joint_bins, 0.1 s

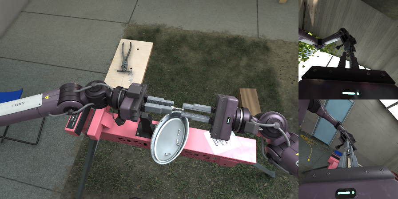R joints -38 129 1 109 67 47 -107, 450 -143 369, 1 100 0, 76 0 65, 12. L joints 81 48 -88 114 -1 24 101, 451 -95 370, 0 -100 0, 95 -1 -33, 12. Torso joints 717. Camera 191 -131 878, 47 16 -87, 22 -97 -6

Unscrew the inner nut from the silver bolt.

126 129 129 127 130 128 83 0 121 128 136 128 122 128 171 1 128
